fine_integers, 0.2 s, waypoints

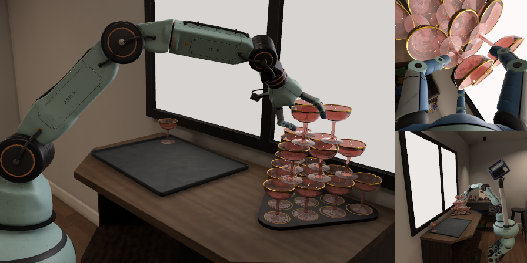R 612 -387 302, 63 -13 -76, 75 -16 65, 95, tips 0 -32 147, 58 33 147, -58 33 147. Base. Camera -387 -978 581, 67 68 -28, 72 -70 2
61171,-38701,30171,19673,16001,5877,9462,0,-3236,14670,5776,3322,14673,-5819,3309,14673,0,0,0

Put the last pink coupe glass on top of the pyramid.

60457,-38555,30471,19674,16001,5876,9492,0,-3243,14673,5774,3306,14675,-5780,3268,14661,1,-3,0
